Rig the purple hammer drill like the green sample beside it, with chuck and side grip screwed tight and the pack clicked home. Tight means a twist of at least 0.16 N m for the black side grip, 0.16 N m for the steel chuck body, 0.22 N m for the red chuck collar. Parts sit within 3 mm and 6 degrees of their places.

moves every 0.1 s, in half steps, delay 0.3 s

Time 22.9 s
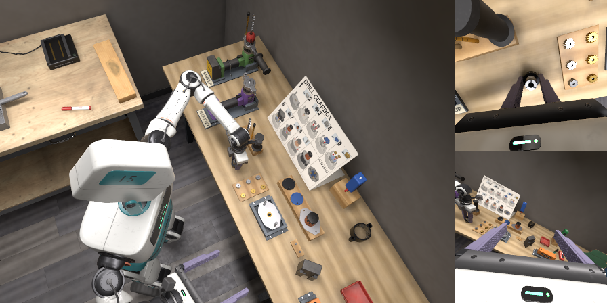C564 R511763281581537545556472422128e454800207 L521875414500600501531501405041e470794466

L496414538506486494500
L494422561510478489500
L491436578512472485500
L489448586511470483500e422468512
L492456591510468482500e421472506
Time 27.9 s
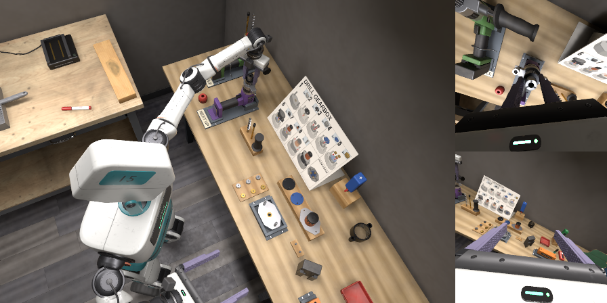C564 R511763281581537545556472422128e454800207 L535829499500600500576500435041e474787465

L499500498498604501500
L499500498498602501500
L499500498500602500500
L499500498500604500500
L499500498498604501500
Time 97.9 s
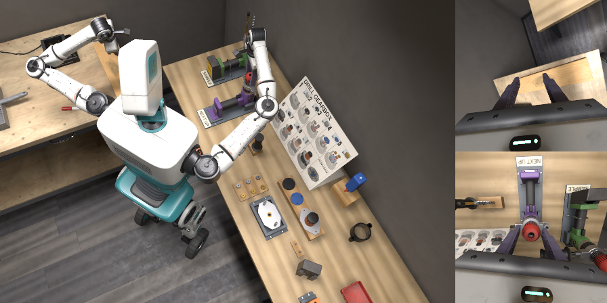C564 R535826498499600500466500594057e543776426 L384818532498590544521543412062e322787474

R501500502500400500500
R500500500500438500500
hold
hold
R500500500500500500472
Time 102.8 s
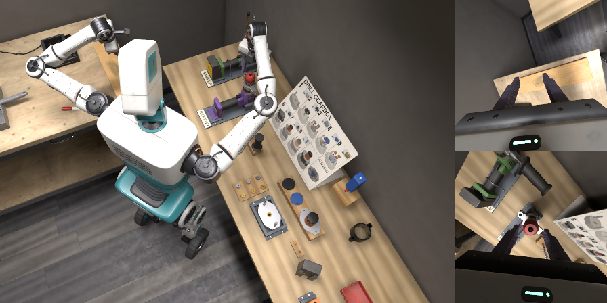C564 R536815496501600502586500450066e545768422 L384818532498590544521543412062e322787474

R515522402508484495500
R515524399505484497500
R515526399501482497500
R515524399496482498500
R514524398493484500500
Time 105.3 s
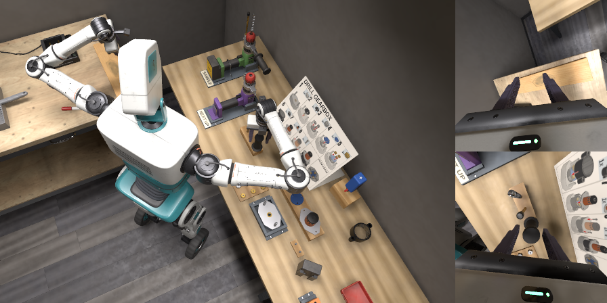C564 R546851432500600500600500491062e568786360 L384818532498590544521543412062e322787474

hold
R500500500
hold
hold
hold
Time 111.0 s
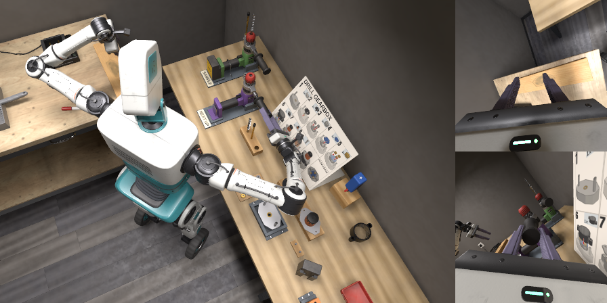C564 R551836464459499591553581524040e564792344 L384818532498590544521543412062e322787474

R500500500457498599500
R500498500459498598500
R500498500458498597500e496508498
R498498501456498598500
R498498501457498599500
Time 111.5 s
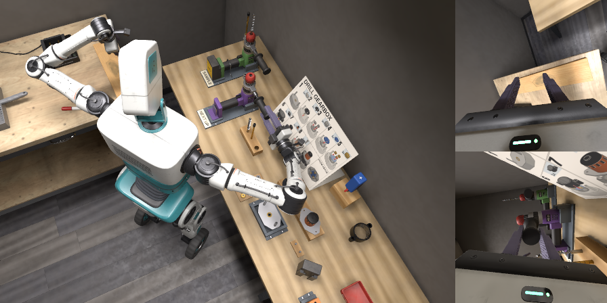C564 R551836464460499592465593486040e564791344 L384818532498590544521543412062e322787474

R498498501459498598500
R500498500458498597500
R500498500456498598500
R501498502456500598500
R500500500456500598500
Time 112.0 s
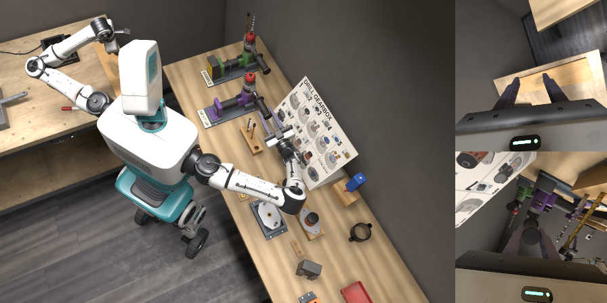C564 R551836464459498591410518460040e564792344 L384818532498590544521543412062e322787474

R500500500457498599500
R500500500457498599500
R500498500456498598500e498504497
R500498500458498597500
R500500500459498598500
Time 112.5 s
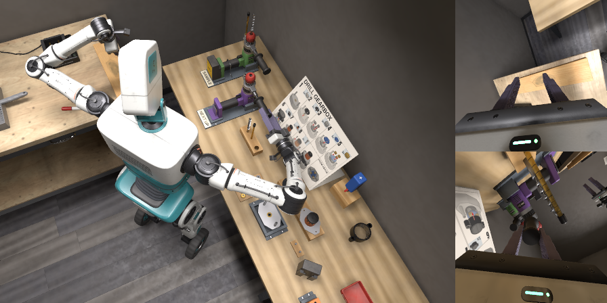C564 R551836464460498591439426472040e564791344 L384818532498590544521543412062e322787474

R500498500457498599500
R500496500457498599500
R499498498460500593512
R500498500476500559500
R500498500
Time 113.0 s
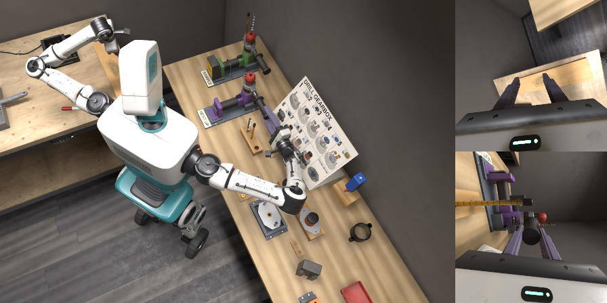C564 R551836464459499591525404510040e564792344 L384818532498590544521543412062e322787474

hold
R500500500503500493500
R500500500519500459500
R500500500535502422500
R502502499543502405500
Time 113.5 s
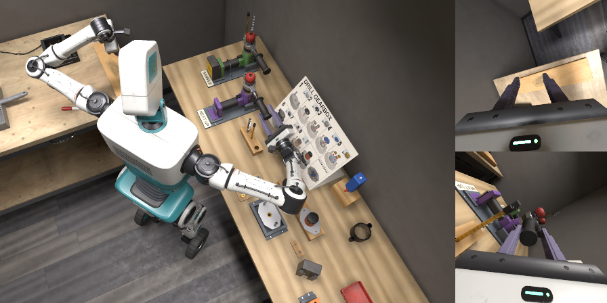C564 R551836464460499591555420523052e564791344 L384818532498590544521543412062e322787474

R502500499544502402500
R500500500543502401500
R500500500544500400500
R500500500544500400500e502498503
R500500500544502402500
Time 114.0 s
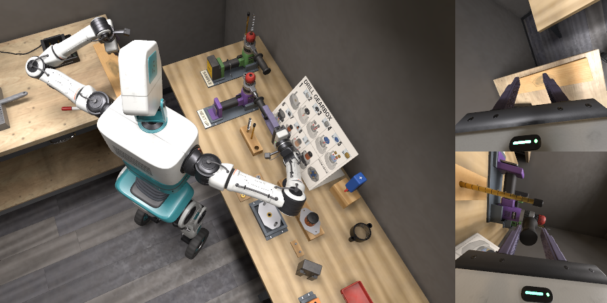C564 R551836464460498592484402491052e564793343 L384818532498590544521543412062e322787474

R498498501544502402500
R500502500544502402500
R500500500544502402500
R500500500543502401500
R500500500543502401500
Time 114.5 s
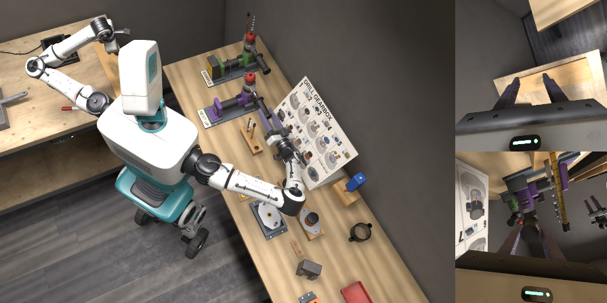C564 R551836464459499591415464462052e564793343 L384818532498590544521543412062e322787474

R500500500544502402500
R500500500545502401500
R502500499545502401500
R502500499544502402500
R500500500544502402500
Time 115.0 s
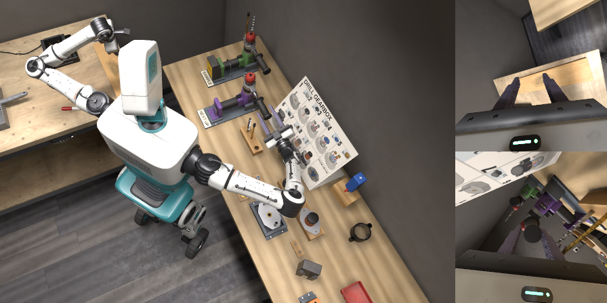C564 R551836464460499592427561469052e563794342 L384818532498590544521543412062e322787474

R500500500543502401500e502498503
R500500500543502401500
R500498500544500402500
R499502498544500402500
R500500500545502401500
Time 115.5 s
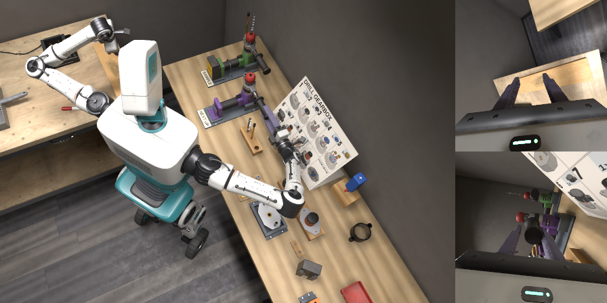C564 R551836464460499592509599505052e563795342 L384818532498590544521543412062e322787474

R500498500545502401500
R500498500544502402500
R500500500544502402500
R500502500543502401500
R500502500540502407500
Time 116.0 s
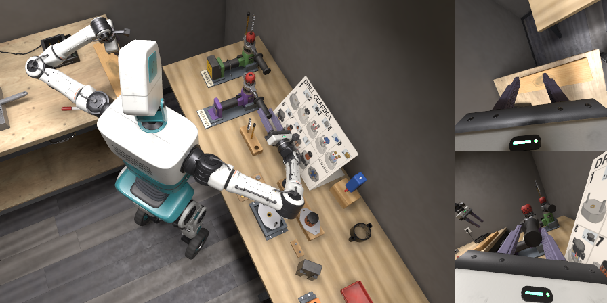C564 R551836464460498591582544537052e563796341 L384818532498590544521543412062e322787474

R500500500527500442500
hold
R500500500501500497500
R500500500500500500472
hold
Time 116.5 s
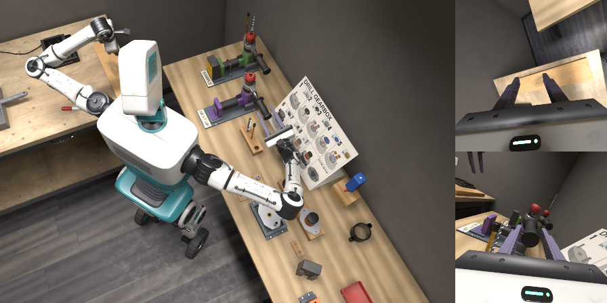C564 R551836464459498591586467538052e562797341 L384818532498590544521543412062e322787474

hold
hold
hold
hold
R500500500481500541500
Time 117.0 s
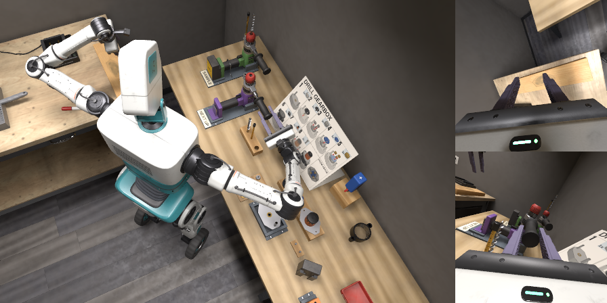C564 R551836464459498591586467538040e563797341 L384818532498590544521543412062e322787474

R500500500463498582500e503494505
R500500500457498595500
R500500500458498597500
R497500499456498598500
R497500499456498598500
R497498499458498597500
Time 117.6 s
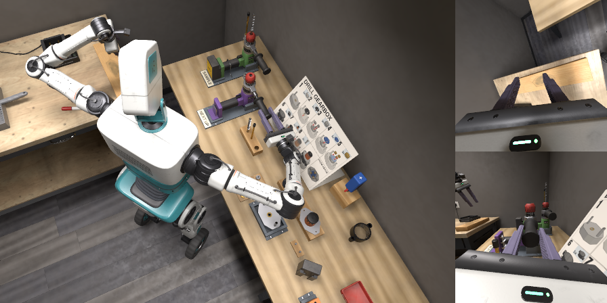C564 R551836464460499591588528539040e563796341 L384818532498590544521543412062e322787474

R500498500458498597500
R500498500458498597500
R497498499459498598500
R497496499459500598500e503494505
R500496500459500598500
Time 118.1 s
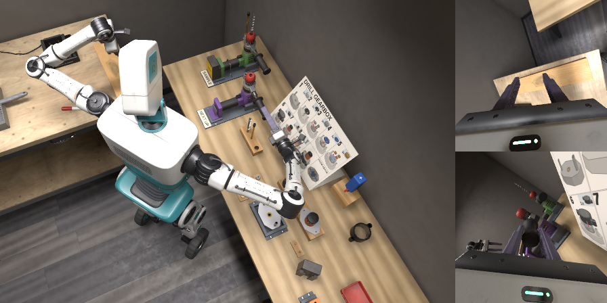C564 R551836464459500591526596512040e563795341 L384818532498590544521543412062e322787474

R501496502459498598500
R501496502459498598500
R500496500459500598500
R500498500459502598500
R503498501458502597500
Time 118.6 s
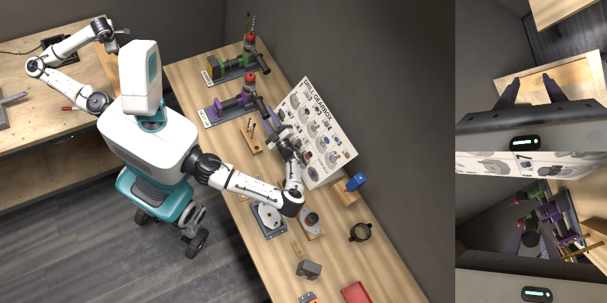C564 R551836464459500591434568470040e563794342 L384818532498590544521543412062e322787474

R504498502456500598500
R503500501456500598500e504494507
R501500502456502598500
R501500502456500598500
R500502500455500596500
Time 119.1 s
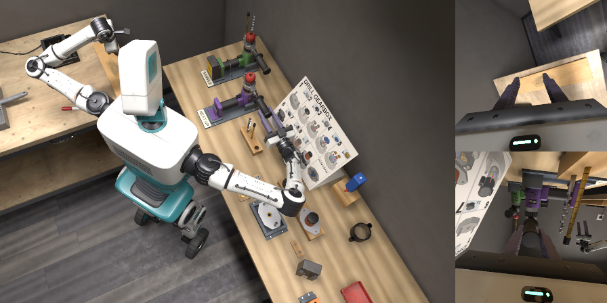C564 R551836464458499591410485459040e563794343 L384818532498590544521543412062e322787474

R500500500457500595500
R500500500457498595500
R500500500456498598500
R500500500456498598500
R500500500458498597500e504492507
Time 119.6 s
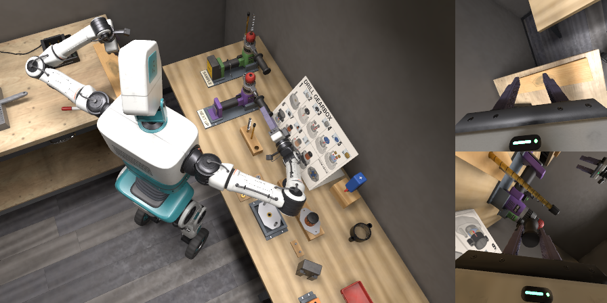C564 R551836464460499592463409482040e564793343 L384818532498590544521543412062e322787474

R500500500462498592512
R500498500475500557500
R500498500491500520500
hold
R500502500504500495500
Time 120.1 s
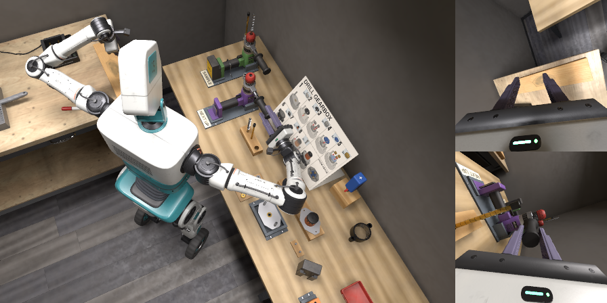C564 R551836464460499591548414520046e564791344 L384818532498590544521543412062e322787474

R500500500519500459500
R500500500537502421500
R500500500543502405500
R500500500543502401500
R500500500543502401500
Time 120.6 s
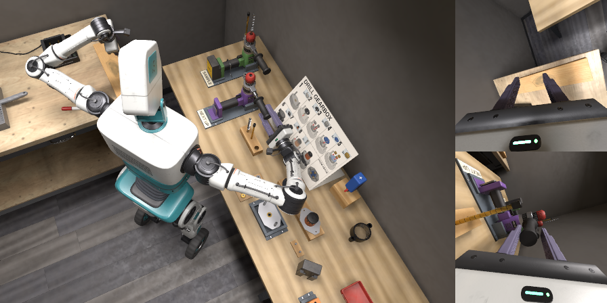C564 R551836464459499591530405512052e564792344 L384818532498590544521543412062e322787474

R500500500544502402500
R500500500544502402500
R500500500543502401500
R500500500544502400500e501500502
R500498500545500401500
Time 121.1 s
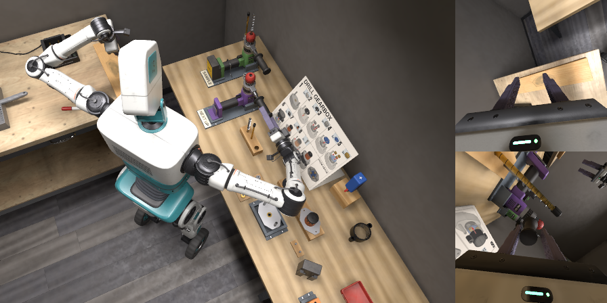C564 R551836464460498592443423473052e564793343 L384818532498590544521543412062e322787474

R500500500544500402500
R500502500544502402500
R500500500544502402500
R500500500543502401500
R500500500543502401500
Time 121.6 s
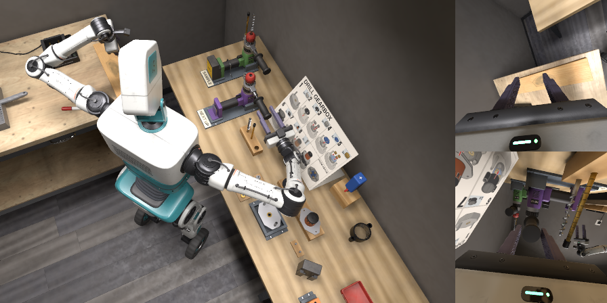C564 R551836464459498591410513460052e564794343 L384818532498590544521543412062e322787474

R500500500545502401500
R500500500545502401500
R500500500544502402500e501500502
R500500500544502402500
R500498500544502402500
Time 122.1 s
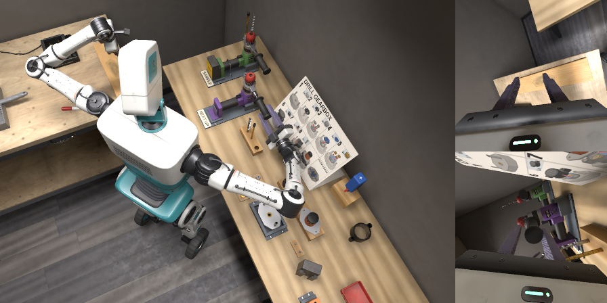C564 R551836464459499591472595489052e563795342 L384818532498590544521543412062e322787474

R500500500544502402500
R502500499545502401500
R500500500545500401500
R500500500543502401500
R500500500543502401500
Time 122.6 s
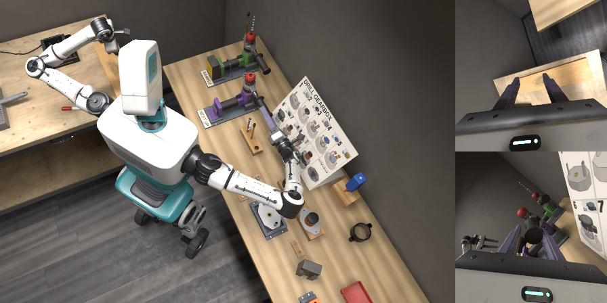C564 R551836464460498592559576527052e563796341 L384818532498590544521543412062e322787474

R500500500544502402500
R500500500544500402500e502498503
R500500500541500409500
R500498500527502442500
hold
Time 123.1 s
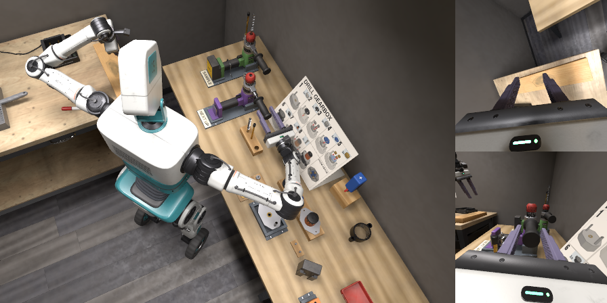C564 R551836464460499592591495540052e563796341 L384818532498590544521543412062e322787474

R500500500501500497500
R500500500500500500472
R500500500500500500500
hold
hold
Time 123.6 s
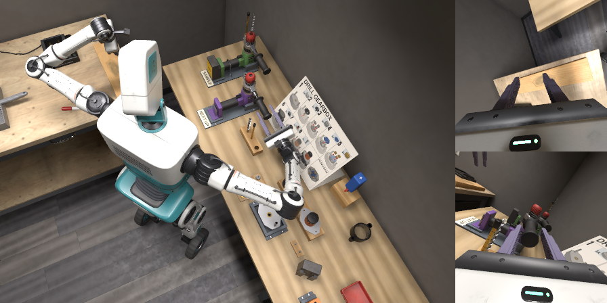C564 R551836464460499592583458536052e563796341 L384818532498590544521543412062e322787474

hold
hold
R500500500481498541500
R500500500464498583500
R500500500456498598500
R500500500456498598500
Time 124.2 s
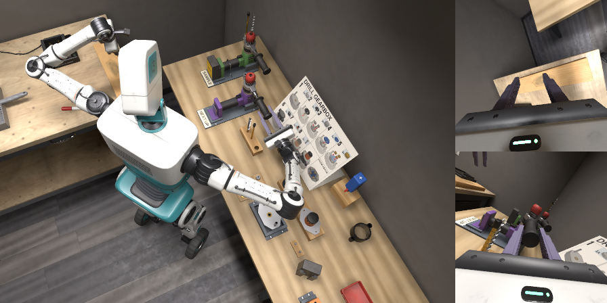C564 R551836464460498592585462537040e563796341 L384818532498590544521543412062e322787474

R500500500457498599500
R500500500456498600500
R497498499456498600500
R497498499457498599500
R497498499457498599500e503494505
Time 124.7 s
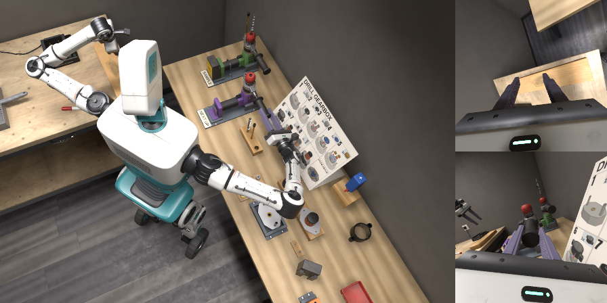C564 R551836464460499591575558534040e563796341 L384818532498590544521543412062e322787474

R497498499457498599500
R499496498457498599500
R500496500458500601500
R500496500458500601500
R501496502457500599500
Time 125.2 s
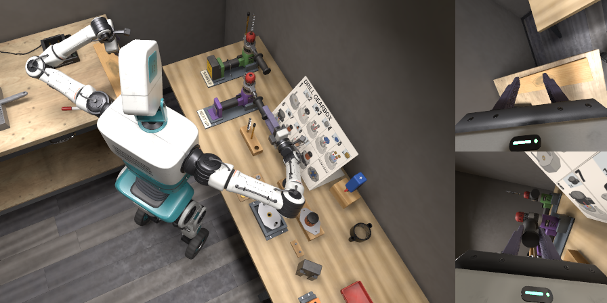C564 R551836464459500591485599493040e563795342 L384818532498590544521543412062e322787474

R501496502459500598500
R503498501458500601500
R503498501458502601500e504494507
R503498501457502599500
R503498501456502598500
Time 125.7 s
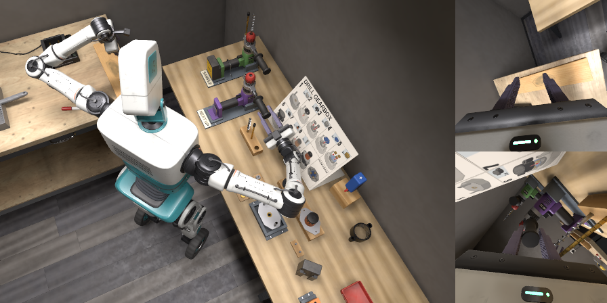C564 R551836464458499591416537462040e563794342 L384818532498590544521543412062e322787474

R503502501455500599500
R503502501455500599500
R501502502455500599500
R500500500455500599500
R500500500455500599500
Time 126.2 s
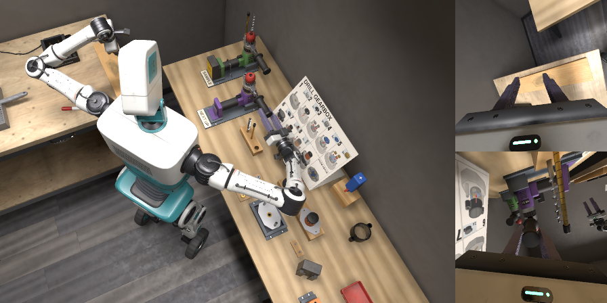C564 R551836464459498591427441466040e564793344 L384818532498590544521543412062e322787474

R500500500456498598500e503494505
R500500500456498598500
R500498500457498599500
R500500500460498593512
R500498500476498559500
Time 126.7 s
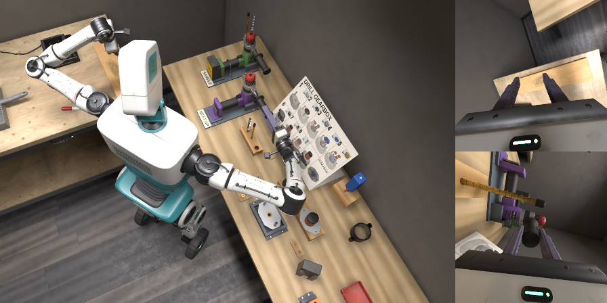C564 R551836464460499592499400498040e564792344 L384818532498590544521543412062e322787474

R500500500493500522500
R500500500
hold
hold
R500500500503500493500
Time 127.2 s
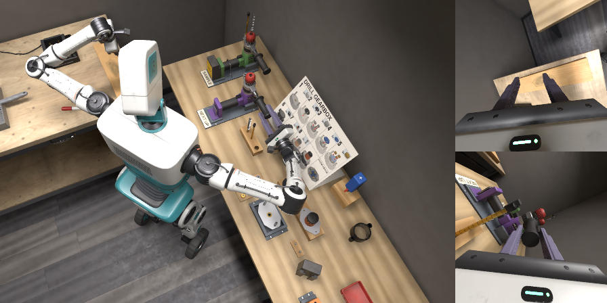C564 R551836464460499592550416521052e564792344 L384818532498590544521543412062e322787474

R500500500519500459500
R500500500534500423500
R500500500541502406500
R500500500544502402500e501500502
R500500500544502402500
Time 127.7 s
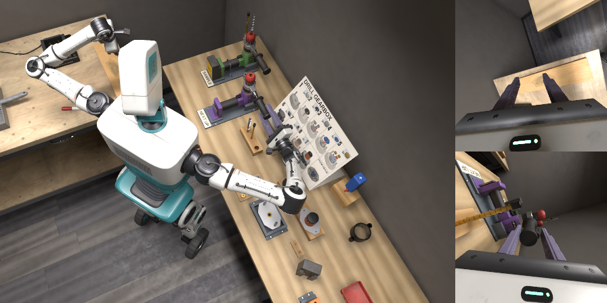C564 R551836464459498591531406512052e564792344 L384818532498590544521543412062e322787474

R500498500542502403500
R502500499542502403500
R500500500544502402500
R500500500544502402500
R500500500542502403500
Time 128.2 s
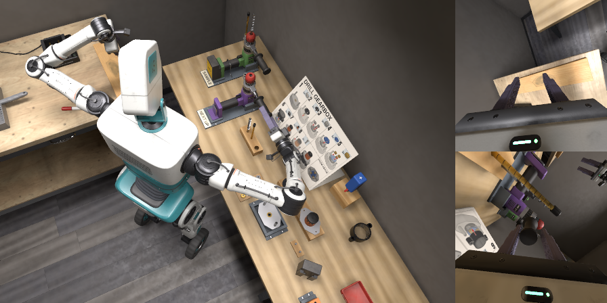C564 R551836464460499591445421474052e564793343 L384818532498590544521543412062e322787474

R500500500542502403500
R500500500542500403500
R500500500544500402500
R500500500544502402500e502500503
R497502499543502405500
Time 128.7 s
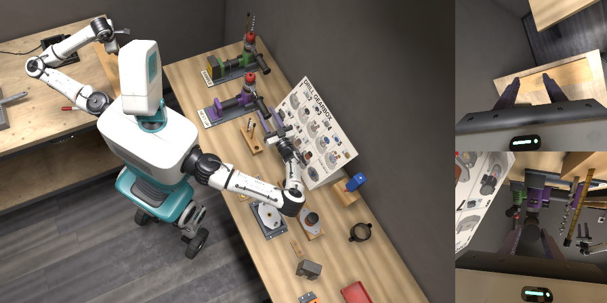C564 R551836464460499591409509460052e563794342 L384818532498590544521543412062e322787474

R498498501543502405500
R500500500544502402500
R502500499544502402500
R502500499542502403500
R500500500542502403500
